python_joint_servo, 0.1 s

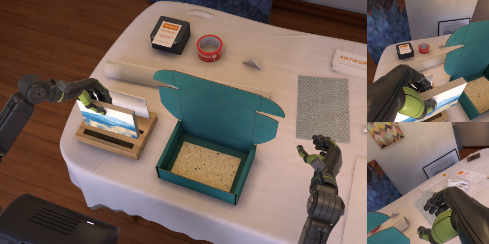R joints 21 31 9 101 43 -58 61, 601 -337 257, 57 67 -47, 76 -65 1, 34, tips 15 22 124, 21 71 125, 4 72 125, -12 73 122, -28 74 109. L joints 40 50 -21 97 77 -71 31, 538 248 246, -6 -57 -82, -100 6 3, 13, tips 16 -32 124, 21 -60 125, 4 -59 125, -13 -58 122, -28 -56 109. Torso joints 420. Base. Camera -55 -309 1353, 47 24 -85, 36 -93 -7
right.servo_j([0.361, 0.541, 0.158, 1.767, 0.750, -1.009, 1.067])
right.gripper.move(0.034)
right.move_thumb(0.015, 0.022, 0.124)
right.move_index(0.021, 0.071, 0.125)
right.move_middle(0.004, 0.072, 0.125)
right.move_ring(-0.012, 0.073, 0.122)
right.move_little(-0.028, 0.074, 0.109)
left.servo_j([0.701, 0.877, -0.374, 1.690, 1.343, -1.237, 0.542])
left.gripper.move(0.013)
left.move_thumb(0.016, -0.032, 0.124)
left.move_index(0.021, -0.060, 0.125)
left.move_middle(0.004, -0.059, 0.125)
left.move_ring(-0.013, -0.058, 0.122)
left.move_little(-0.028, -0.056, 0.109)
torso.move(0.420)
base.move(0.000, 0.000, 0.000)

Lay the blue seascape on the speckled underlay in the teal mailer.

right.servo_j([0.361, 0.541, 0.158, 1.768, 0.751, -1.009, 1.067])
right.gripper.move(0.035)
right.move_index(0.021, 0.072, 0.125)
right.move_ring(-0.012, 0.072, 0.122)
right.move_little(-0.028, 0.075, 0.109)
left.servo_j([0.773, 0.781, -0.463, 1.729, 1.252, -1.286, 0.685])
left.gripper.move(0.000)
left.move_thumb(0.016, -0.049, 0.119)
left.move_index(0.021, -0.051, 0.122)
left.move_middle(0.004, -0.056, 0.123)
left.move_ring(-0.013, -0.055, 0.121)
left.move_little(-0.027, -0.055, 0.109)
